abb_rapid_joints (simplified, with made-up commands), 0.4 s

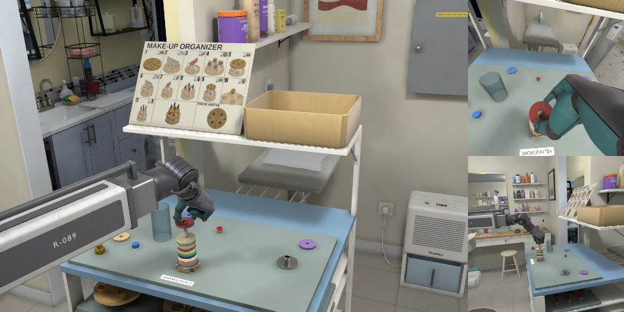R joints 14 91 44 21 -60 9, 671 -61 169, 3 46 -89, 94 -32 -14, 18, tips 16 19 122, 15 72 123, 7 33 70, -8 29 64, -17 31 56. Torso joints 697. Base. Camera -277 -718 775, 83 44 -35, 46 -89 -4
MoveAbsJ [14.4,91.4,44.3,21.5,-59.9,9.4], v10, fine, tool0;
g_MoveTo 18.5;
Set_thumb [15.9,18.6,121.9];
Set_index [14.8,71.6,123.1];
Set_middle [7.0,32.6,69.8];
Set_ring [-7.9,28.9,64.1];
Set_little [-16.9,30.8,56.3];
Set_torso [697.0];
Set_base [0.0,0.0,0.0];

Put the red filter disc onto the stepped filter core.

MoveAbsJ [14.4,88.1,44.6,22.2,-56.8,7.9], v80, fine, tool0;
g_MoveTo 3.3;
Set_thumb [17.2,31.7,119.2];
Set_index [16.3,59.5,121.1];
Set_middle [6.9,32.8,69.9];
Set_ring [-8.6,29.4,62.9];
Set_little [-16.1,30.4,57.8];
